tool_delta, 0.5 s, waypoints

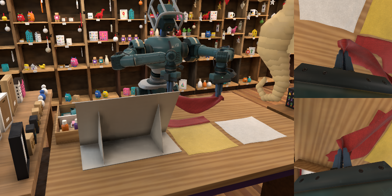R 129 415 1294, -1 100 1, 79 1 -61, 4. L 395 419 1248, -1 100 1, -95 -1 -30, 4. Base. Camera 560, 0 33 94, 100 1 0

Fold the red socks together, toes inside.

R443493501500500500502 L528551500500501500496 B500500500
